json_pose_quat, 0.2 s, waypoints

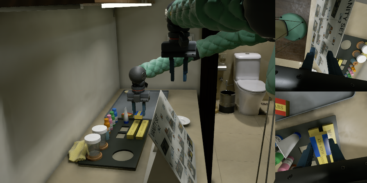R 692 -362 83, 0 0 -100, -96 26 0, 39. L 568 55 382, 0 0 -100, 97 -24 -1, 30. Base. Camera 740 921 620, -3 -95 -31, -100 5 -4
{"right": {"position": [0.692, -0.362, 0.083], "rotation": [0.001, 0.607, -0.795, 0.000], "gripper": 0.039}, "left": {"position": [0.568, 0.055, 0.382], "rotation": [0.003, -0.788, -0.615, 0.000], "gripper": 0.030}, "base": [0.000, 0.000, 0.000]}

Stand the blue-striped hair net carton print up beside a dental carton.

{"right": {"position": [0.727, -0.325, 0.082], "rotation": [0.001, 0.610, -0.792, -0.001], "gripper": 0.036}, "left": {"position": [0.568, 0.055, 0.381]}}
